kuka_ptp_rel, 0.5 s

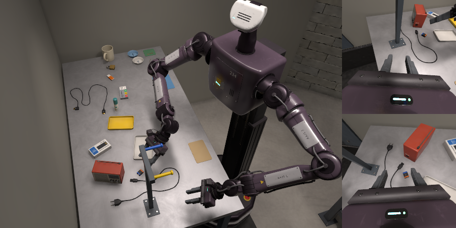R joints 39 39 -75 108 -8 -68 -92, 531 -83 928, 71 3 -70, -1 -100 -5, 66. L joints 42 76 -88 112 3 -2 -119, 477 190 925, 61 -55 -57, -67 -74 -1, 36. Torso joints 819. Base. Camera 889 621 2103, -40 -55 -74, -81 58 1

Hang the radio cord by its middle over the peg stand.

R: PTP_REL {A1 9.62, A2 -1.71, A3 -32.61, A4 3.03, A5 34.55, A6 10.56, A7 -21.64}
R: GRIP(42.9)
L: PTP_REL {A1 2.17, A2 14.86, A3 3.56, A4 -1.82, A5 -4.95, A6 16.26, A7 3.05}
L: GRIP(39.1)
